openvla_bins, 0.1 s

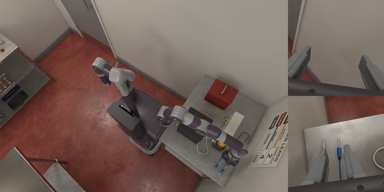R 550 483 1191, -24 72 65, -79 -54 30, 31. L -283 -294 1552, 13 -79 60, 93 -12 -36, 94. Base. Camera 1451, -10 -40 -91

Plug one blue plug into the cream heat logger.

130 133 139 129 131 132 85 128 128 128 128 128 128 255 128 128 128
